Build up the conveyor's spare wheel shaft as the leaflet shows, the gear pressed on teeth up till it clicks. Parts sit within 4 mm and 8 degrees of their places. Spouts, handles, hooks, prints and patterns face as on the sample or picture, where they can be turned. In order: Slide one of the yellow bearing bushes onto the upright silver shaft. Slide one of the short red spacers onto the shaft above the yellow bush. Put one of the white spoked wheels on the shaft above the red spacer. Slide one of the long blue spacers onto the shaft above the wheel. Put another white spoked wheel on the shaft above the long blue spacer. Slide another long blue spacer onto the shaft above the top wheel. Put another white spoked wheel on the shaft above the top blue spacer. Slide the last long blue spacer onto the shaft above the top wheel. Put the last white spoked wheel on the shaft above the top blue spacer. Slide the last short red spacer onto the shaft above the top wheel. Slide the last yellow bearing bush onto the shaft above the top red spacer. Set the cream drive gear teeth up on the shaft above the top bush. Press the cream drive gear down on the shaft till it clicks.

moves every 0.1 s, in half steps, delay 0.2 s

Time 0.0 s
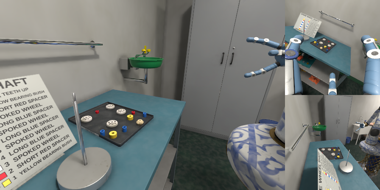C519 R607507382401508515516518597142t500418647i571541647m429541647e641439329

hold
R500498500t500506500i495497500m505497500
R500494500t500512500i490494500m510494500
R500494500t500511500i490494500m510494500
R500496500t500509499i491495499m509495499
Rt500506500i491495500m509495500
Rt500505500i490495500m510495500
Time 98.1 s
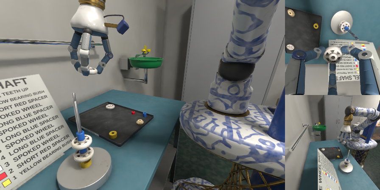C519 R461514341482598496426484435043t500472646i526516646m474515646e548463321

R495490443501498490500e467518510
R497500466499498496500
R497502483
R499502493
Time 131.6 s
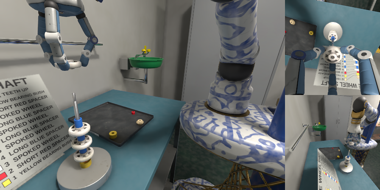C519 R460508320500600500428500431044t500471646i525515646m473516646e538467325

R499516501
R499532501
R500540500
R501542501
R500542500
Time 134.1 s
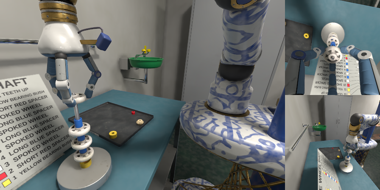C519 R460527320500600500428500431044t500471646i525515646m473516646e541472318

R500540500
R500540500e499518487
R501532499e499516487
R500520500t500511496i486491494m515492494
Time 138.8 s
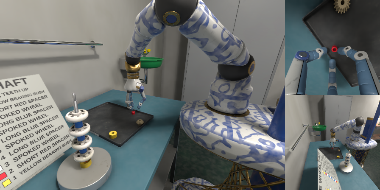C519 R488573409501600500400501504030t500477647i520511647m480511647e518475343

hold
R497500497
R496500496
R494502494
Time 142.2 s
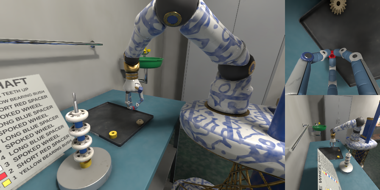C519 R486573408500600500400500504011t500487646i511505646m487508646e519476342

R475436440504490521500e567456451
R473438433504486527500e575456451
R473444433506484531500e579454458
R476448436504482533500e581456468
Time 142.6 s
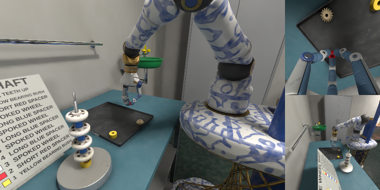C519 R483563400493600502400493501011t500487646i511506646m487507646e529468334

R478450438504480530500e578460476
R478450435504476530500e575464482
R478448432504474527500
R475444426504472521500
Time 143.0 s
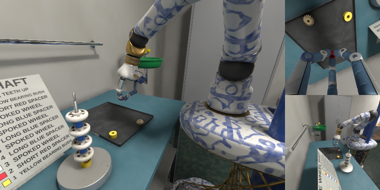C519 R476549384467594503406468486011t500487646i511506646m487507646e546459327

R473440422504470513500
R475438421504468499500e531498486
R475438421504470487500e510510484
R476444425507472479500e490514490
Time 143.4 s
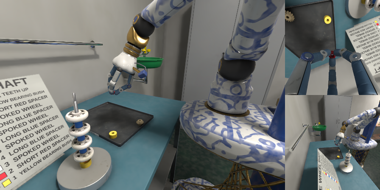C519 R470537368453588498417455466011t500487646i511506646m487507646e560453324

R478446432509476475500e475514494
R479450433507478470500e460516500
R482452431509480469500i481493489e452520505
R482452425509482469500e445524510
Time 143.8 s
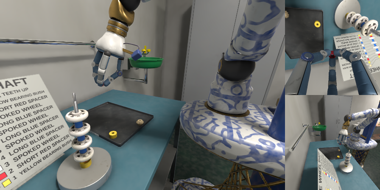C519 R466524351467594494422469446011t500487646i511506646m487507646e559456321

R482454419507484470500e436528512
R482462416506488475500e436530512
R482474419504492482500e441532511
R486488438501494487500
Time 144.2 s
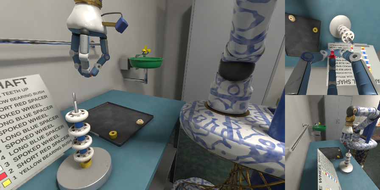C519 R463514334490599498425491434011t500487646i510506646m487507646e548461323

R490500462
R496504482
R499502493
hold
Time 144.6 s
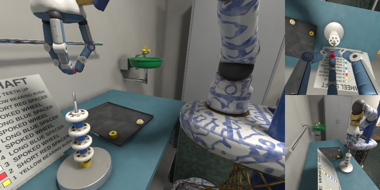C519 R460511320500600501428501431011t500487646i510506646m487507646e539467324

hold
R500500500
hold
hold
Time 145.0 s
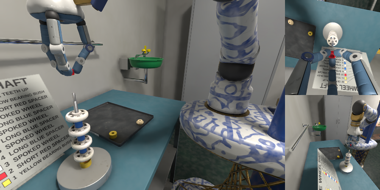C519 R460511319500600500428500431011t500487646i510506646m487507646e538467324

R500512500
R500526500501500501500
R500534500t499514492i482492489m521489486
R501536501
R501534501
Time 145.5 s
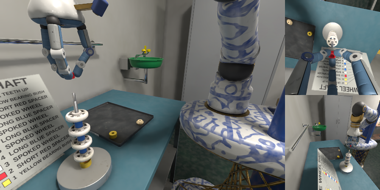C519 R460514319500600500428500431011t500487646i510506646m487507646e539467323

R500532500t499514493e506512486
R500528500e503512486
R500522500t499513493e504508490
R500516500t499514493
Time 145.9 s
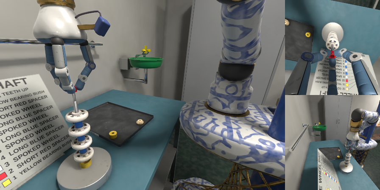C519 R460522319500600500428500431011t500487646i510506646m487507646e540469321

R500512500t499514493
R500508500t499514493
Rt499514493
Rt499514493m522489486
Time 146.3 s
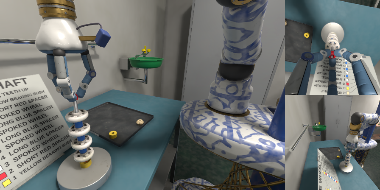C519 R460526319500600500428500431011t500487646i510506646m487507646e541470319

Rt499514493
Rt499514493
Rt499513493
Rt499513493
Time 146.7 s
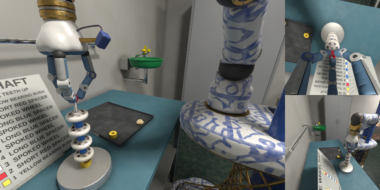C519 R460526319499600500428500431011t500487646i510506646m487508646e541471319

R500498503t498513493i482492489
Rt498513493
R501504501t498513493
R501508501t498513493
Rt498513493
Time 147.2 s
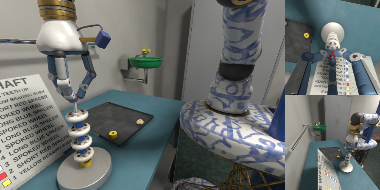C519 R460526320499600500428500431011t500487646i510506646m487508646e541470319

Rt498513493
R500500500t498513493
Rt498513493m521488486
R500502500t498513493i483492490
R500514500t498513493
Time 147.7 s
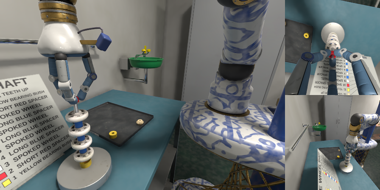C519 R460527320499600500428500431011t500487646i511506646m487508646e541471319

R500528500t498513493
R500528500t498513493
R500522500t499510495i487494493m517491490
R500512500t500503498i495498498m506497497
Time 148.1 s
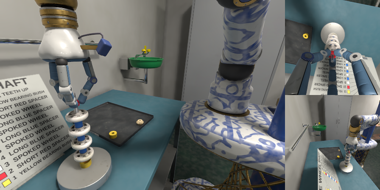C519 R460530320499600500428500431011t500487646i511506646m487508646e541471318

Rt500499500i500501500m499500500
Rt500499500i501501500m499500500
Rt500499500m499501500
Rt500498500i502501500m499501500
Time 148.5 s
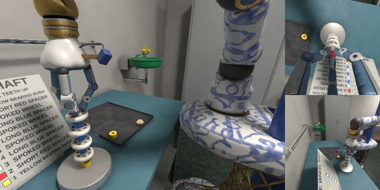C519 R460533320499600500428500431013t500486646i512507647m486508647e541472317

Rt500496499i503502499m497502499
hold
Rt500497500i503502500m498501500
Ri503501501
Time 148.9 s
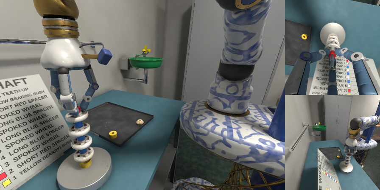C519 R460533320499600500428500431018t500483646i514508647m484509647e541472317

Rt500499501
Ri501501500
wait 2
R500476500t500494500i505503500m495502500
R501452501t500491500i508504500m492504500e501488510
R508434514500500503500m493504500e510478510
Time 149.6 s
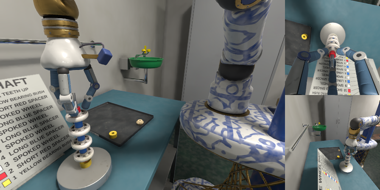C519 R460533320499600500428500431024t500480646i517510646m482511647e541472317

R517438526497500506500e524466510
R529482547493496516500t500498500e555456499
R539532565490494524500i501501500e581454490
R541560569490492530500e581458493
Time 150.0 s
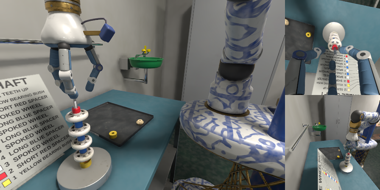C519 R462521322497600499428498431041t500472646i524514646m475514647e544467319

R532570569494490531500e565466500
R527576569500490525500e538476507
R521580567504488516500e506488511
R511584565508488500500e467508507
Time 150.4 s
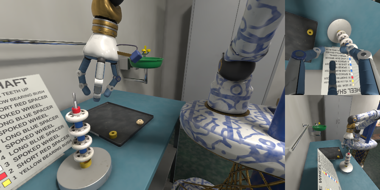C519 R468531337477597491435478428043t500471646i525515646m475515647e559458319

R504584564513490484500e435530503
R497582557513490473500e417548501
R493580547510492468500e409562502
R490582538507494470500e414566507
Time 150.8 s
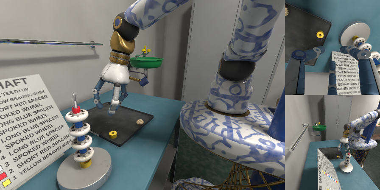C519 R471549351476597494441481421043t500471646i525515646m475515647e553459321

R490578527506496477500e429560508
R493558516503498486500e455544505
R497538506
R500518503
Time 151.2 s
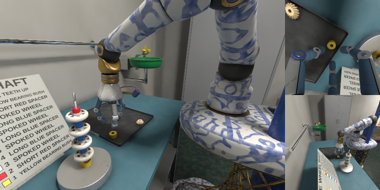C519 R470567360497600500443498418043t500471646i525515646m475515647e535472322

hold
hold
hold
hold
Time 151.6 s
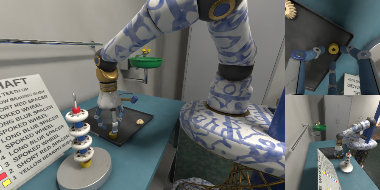C519 R470573361500600500443500418043t500471646i525515646m475515647e532476323

R501502499
R503504500
R504506499
R504510499
R503520500
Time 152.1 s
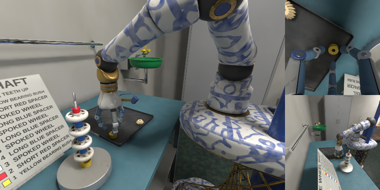C519 R470573360500600500443500418043t500471646i525515646m475515647e532476323

R501528501
R500526500
R500516500
R500508500
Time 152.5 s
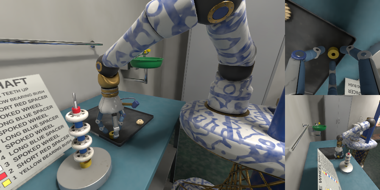C519 R470577360500600500443500418043t500471646i525515646m475515647e531477322

hold
hold
Rt500502500i498499500m502499500
Rt500505500i496498500m504498500
hold
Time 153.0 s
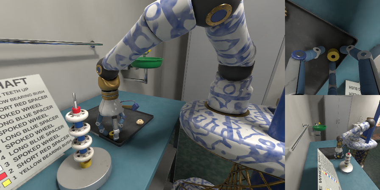C519 R470580360500600500443500418043t500471646i525515646m475515647e531478322

Rt500505500i496497500m504498500
Rt500505500i496497500m504497500
Rt500505500i496497500m504497500
Rt500505500i496498500m504497500
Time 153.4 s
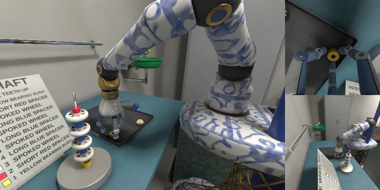C519 R470580360500600500443500418032t500476646i521512646m479512647e531478322

Rt500505500i496498500m505498500
Rt500503499i496498498m505498498
Rt500508496i488493494m512493494
Rt500514493i481489489m519489489
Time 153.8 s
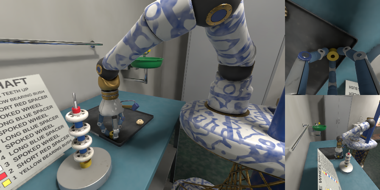C519 R470579360500600500443500418025t500481647i518511647m481511647e531478322

Rt500515492i480489488m520488488
R500498500
R500492500i481490489
R500482500e506496497
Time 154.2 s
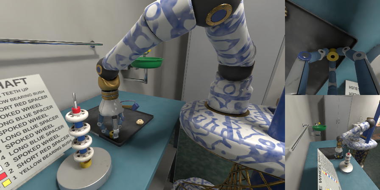C519 R470580360500600500443500418022t500482646i517509646m482510646e531478322

R501470501i482490490e510490496
R500462500e511484500
R500474500
hold
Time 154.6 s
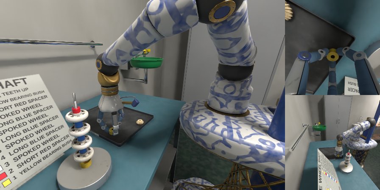C519 R470575360500600500443500418022t500482646i517509646m482510646e532477322

R500498500
hold
R501496499
R499478490500500503500
R496456482499500507500
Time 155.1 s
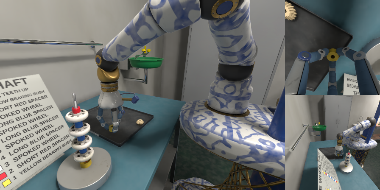C519 R470572360500600500443500418022t500482646i517509646m482510646e533475322

R494432469497502517500e548460492
R493416462494506525500e568448489
R493410456491508531500e578442493
R492408458490508532500e579442500
